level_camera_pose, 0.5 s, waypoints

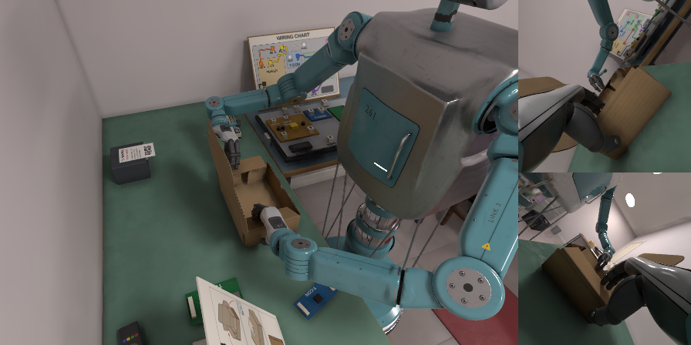R -83 658 759, 4 79 -61, 40 -57 -72, 52, tips 15 13 125, 21 80 125, 4 80 125. L 15 671 511, -35 86 38, 22 46 -86, 50, tips 15 -15 124, 21 -81 125, 4 -79 125. Base. Camera 728, 1 67 74, 100 -1 0
R479665440504579439540443428052t500500500i500500500m500500500 L504668378465586538522546414050t500500500i500500500m500500500 B500500500

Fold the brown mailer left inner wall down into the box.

R479666440503581441540445427037i500487500 L503671378459586531520542412043t500492500
